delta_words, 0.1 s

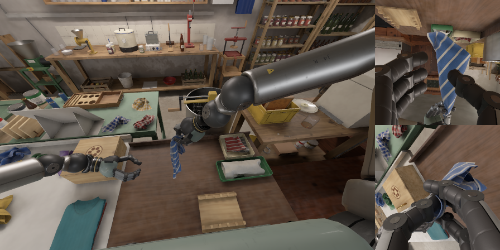R -30 417 330, -47 82 32, 75 56 -36, 0, tips 0 -3 144, 23 -8 142, 0 11 150, -23 -7 143. L -236 565 257, 91 40 9, -10 0 99, 26, tips 0 23 145, 23 -21 147, 0 -21 147, -23 -21 147. Base. Camera 779, 0 73 69, 100 0 0

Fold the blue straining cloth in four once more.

R right 1 down 1 near 2 tipnear 6 cw 5 tipleft 2t500514492i500500500m500482492r500499500 L right 0 open 1t500501500i500501500m500500500r500500500 B500500500
